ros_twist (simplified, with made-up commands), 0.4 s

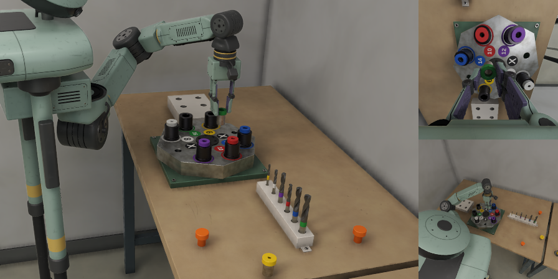R 624 -50 187, 1 0 -100, -98 19 -1, 30. Base. Camera -100 -1281 787, 44 78 -44, 88 -46 5

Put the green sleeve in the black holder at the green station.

twist: {linear: {x: -0.060, y: 0.208, z: -0.021}, angular: {x: 0.00, y: 0.00, z: 0.00}}
gripper: {position: 0.000}
cmd_vel: {linear: {x: 0.000, y: 0.000}, angular: {z: 0.000}}
